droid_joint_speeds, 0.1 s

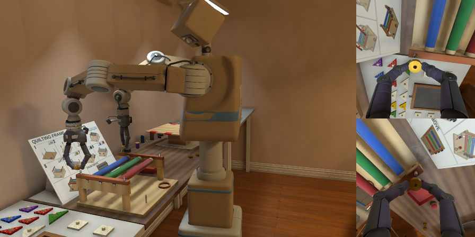R joints 107 -5 -129 74 -54 26 -140, 440 -91 172, 0 1 -100, 66 -75 0, 22, tips 0 -21 145, 0 18 146. L joints 97 13 -114 57 -74 17 136, 497 234 171, 0 0 -100, -100 -2 0, 22, tips 0 19 145, 0 -20 146. Torso joints 584. Base. Camera -154 1195 548, 24 -95 -18, -97 -24 -3

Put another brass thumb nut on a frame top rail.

[-0.01, -0.04, 0.00, -0.05, 0.00, 0.02, 0.00, 0.94, 0.000, 0.000, 0.000, 0.000, 0.000, 0.000, 0.00, -0.02, 0.01, -0.01, -0.01, 0.00, 0.01, 0.94, 0.000, 0.000, 0.000, 0.000, 0.000, 0.000, 0.000, 0.000, 0.000, 0.00]
